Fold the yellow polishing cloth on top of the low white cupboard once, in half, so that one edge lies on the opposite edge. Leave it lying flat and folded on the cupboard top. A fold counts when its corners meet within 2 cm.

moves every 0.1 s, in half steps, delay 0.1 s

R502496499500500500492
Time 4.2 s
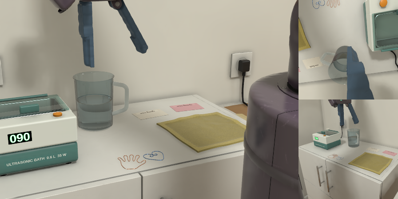C518 R466557492500600500410500457116e496445454

R518498503
R543502510499500502483
R568506518499498504500
R589510524499498504484
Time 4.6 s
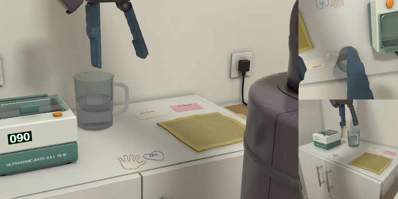C518 R474558495499600499410498457095e502443456

R600516523
R601518525499500502484
R601524523
R599526525500498500484
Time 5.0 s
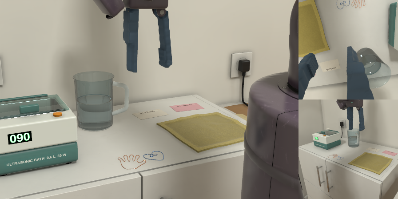C518 R495562500496600498410496456069e517442463

R597528524500498500500
R599532525499498502488
R595534526
R593540525500500500500
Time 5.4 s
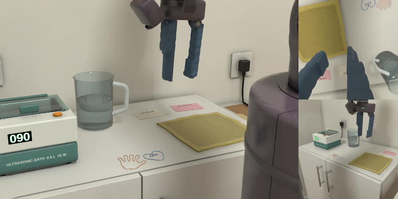C518 R516570505494600497411493455047e533446471

R591544523500498500500
R590550520499498502500
R586554519
R580560519500500500500
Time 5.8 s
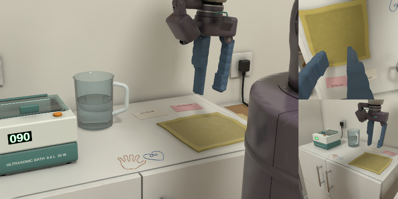C518 R535581510491600495412490454047e550454479

R570564519500498500500
R560564516
R542554513502500501500
R528544505
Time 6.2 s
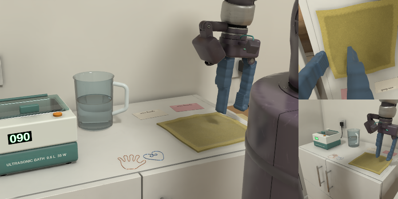C518 R548595514490599494412488453047e561467486

R514526502502500499500
R504506499
hold
hold
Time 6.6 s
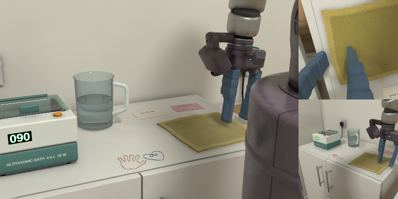C518 R550599514490599495412489453047e562470487

hold
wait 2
R497494497
hold
hold
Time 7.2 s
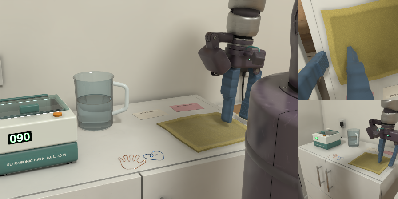C518 R550598514490599495412489453047e562469487

hold
hold
R499500498
R499506498
R498508499
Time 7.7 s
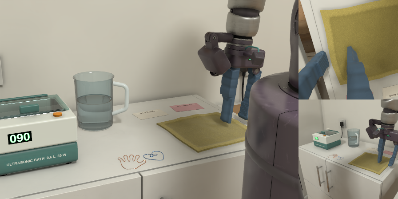C518 R550599514490599495412489453047e562470487

R498508499
R499508498
R501508498
R501508498
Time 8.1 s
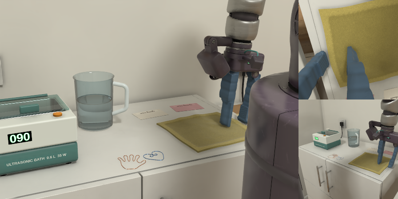C518 R550602514490599495412489453047e561472488

R501508498
R501496498
hold
hold
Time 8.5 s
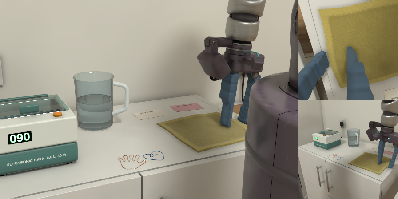C518 R550602515490599495412489453047e561472488

hold
hold
R499498498
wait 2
R499500496501500498493
R499500498499500502500
R499500498497500505490
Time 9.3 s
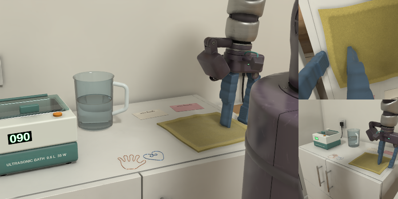C518 R550602514491599495412490453040e561473488

R501500498495500509500
R501500498495500509493
R499500498495500511500
R499500498492500514493
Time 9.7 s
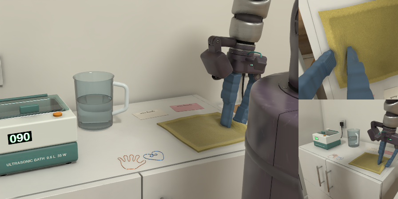C518 R550602514484598492413482454026e566475489

R499500498491500516500
R499500498491500518493
R498500499491500516500
R498500499492500514487
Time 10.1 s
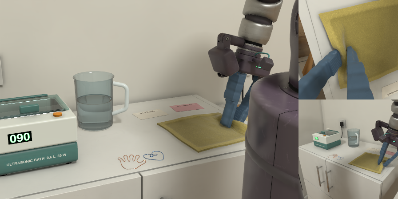C518 R550602514472595485416469456012e573480490

R498498499495500511500
R498500499496500507500
R499500498
R499498498499500502500
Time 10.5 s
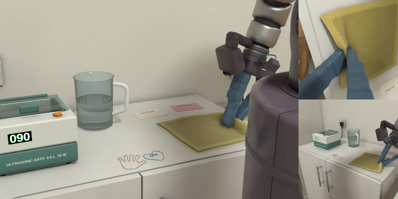C518 R550602514466592481418461457004e575483492

hold
R499500498
R499498498
R491488494507498489500
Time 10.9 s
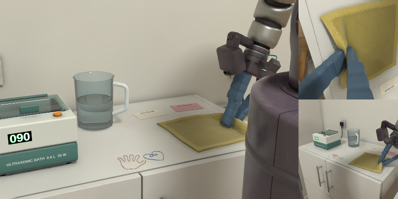C518 R550602514465592481419460457004e575483492

R482476491512498478500
R467466483516498473500
R459466476516500471500
R452472472516500473500
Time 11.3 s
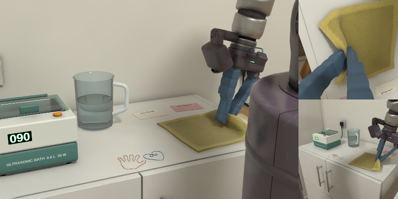C518 R543597511483598491413481454004e562469486

R448482471513500475500
R444490470513500475500
R443496466513500475500
R446500471515500475500
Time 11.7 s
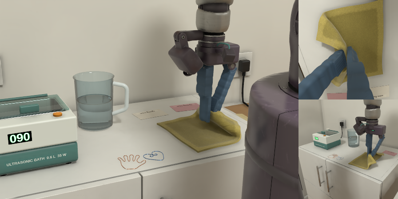C518 R532595505503600502412504453004e535463477

R453506469515500475500
R459510476516500473500
R465510482514500473500
R475510487513500475500
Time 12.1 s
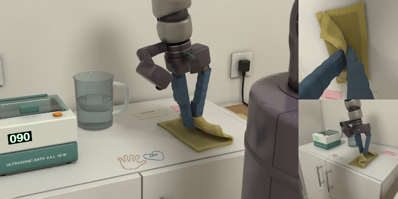C518 R523597500524596513415527454004e507468463

R486508490515500475500
R496508493515500475500
R497508497513500475500
R501504496509500484500
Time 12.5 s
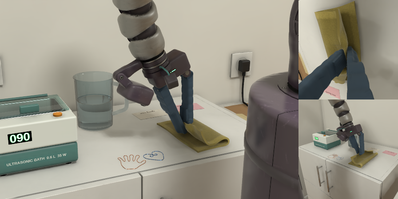C518 R521600499542588523423548459004e494480450

hold
hold
R502498499
hold
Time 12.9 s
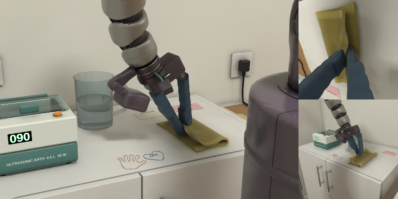C518 R520600499544587524424550459004e494481449

R502498499500500500513
hold
hold
hold
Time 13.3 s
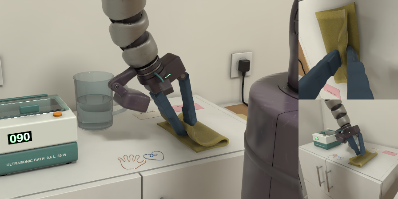C518 R521600499544587524424550459017e494481449

R497496497499502502515
R484496490494502509500
R471496484489502518511
R463494477487500525500
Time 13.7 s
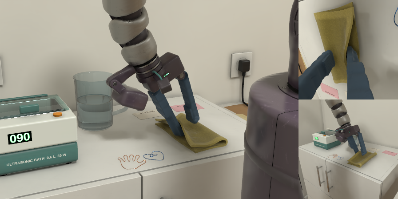C518 R516600497536591519419541458038e494478451

R455486473486500529520
R462468471483500531500
R473446470483500531540
R488424460483500531533
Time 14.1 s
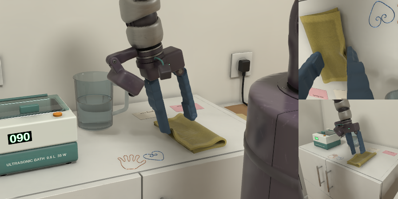C518 R509594491517598509413519455068e502463457

R499414448484500527540
R509410444487500519530
R511424451491500512500
R510456470
